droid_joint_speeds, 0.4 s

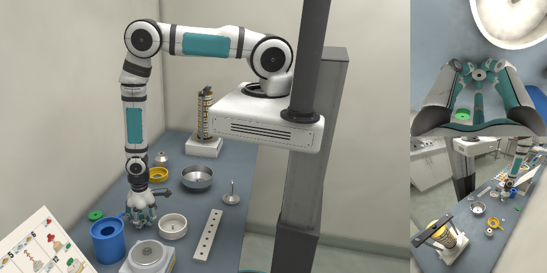R joints -22 76 101 -5 3 -37, 441 157 17, 0 -1 -100, 43 91 0, 25, tips 0 -19 147, 20 -6 147, 13 17 147, -12 17 147, -19 -6 147. Torso joints 918. Base. Camera -96 858 749, 35 -84 -41, -92 -39 1

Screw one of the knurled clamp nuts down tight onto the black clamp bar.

[0.01, -0.15, 0.14, 0.16, 0.01, -0.18, 0.94, 0.000, 0.000, 0.000, 0.000, -0.003, -0.002, 0.000, 0.000, 0.000, 0.000, 0.000, 0.000, 0.000, 0.000, 0.000, 0.000, 0.000, 0.000, 0.000]
